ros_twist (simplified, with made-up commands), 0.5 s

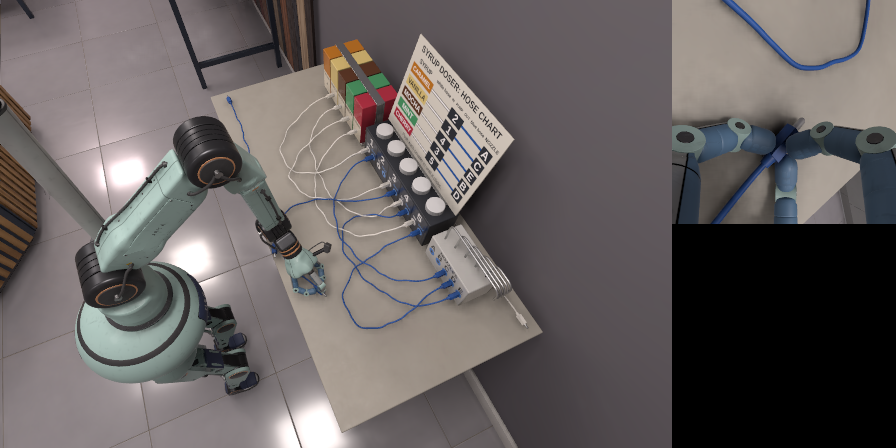R 424 -121 10, 24 -61 -75, -68 -66 32, 12, tips 0 -16 132, 9 5 130, -12 9 132. Base. Camera 317 -497 1086, 19 45 -87, 92 -40 -1

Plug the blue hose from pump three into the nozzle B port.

twist: {linear: {x: 0.000, y: 0.000, z: 0.078}, angular: {x: 0.00, y: 0.00, z: 0.00}}
gripper: {position: 0.009}
thumb: {thumb_x: 0.000, thumb_y: 0.002, thumb_z: 0.001}
index: {index_x: 0.002, index_y: 0.002, index_z: 0.002}
middle: {middle_x: -0.003, middle_y: 0.002, middle_z: 0.002}
cmd_vel: {linear: {x: 0.000, y: 0.000}, angular: {z: 0.000}}
